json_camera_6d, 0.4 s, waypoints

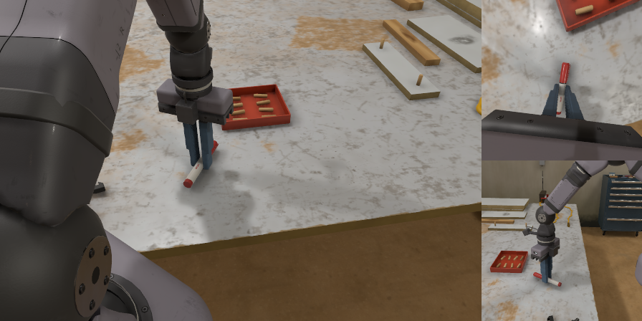R -80 -1 788, 1 75 66, 94 22 -26, 16. Camera 1342, -1 -75 -66
{"arm": {"position": [-0.080, -0.001, 0.788], "rotation": [0.339, -0.627, 0.702, 0.941, 0.218, -0.261], "gripper": 0.016}}

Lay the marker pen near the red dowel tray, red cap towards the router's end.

{"arm": {"position": [-0.063, -0.040, 0.761], "rotation": [0.080, -0.659, 0.747, 0.997, 0.048, -0.064], "gripper": 0.000}}
